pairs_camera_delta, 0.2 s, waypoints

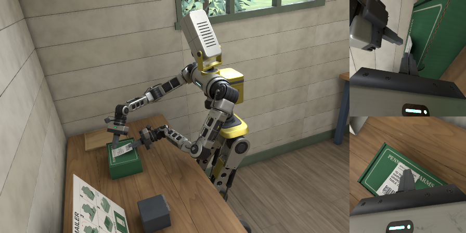R -336 167 1466, -19 98 -10, -88 -13 45, 0. L -247 167 1482, -91 40 -11, 30 82 49, 0. Base. Camera 892, -10 -89 -45

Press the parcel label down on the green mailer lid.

R: position x=+0 y=-1 z=+0 grip=+1 | L: position x=+0 y=+0 z=+0 grip=-1 | base forward=+0 left=+0 turn_left=+0.0
